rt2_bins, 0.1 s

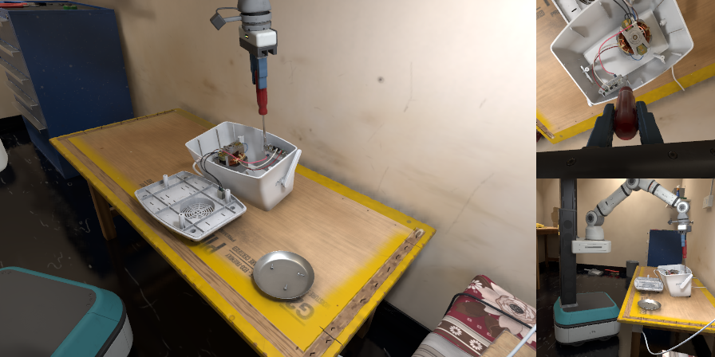R 505 -514 323, 11 -6 -99, 78 63 5, 25. Base. Camera -262 -711 528, 83 18 -52, 23 -97 4

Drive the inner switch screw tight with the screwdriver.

0 128 128 128 128 128 114 254 128 128 128
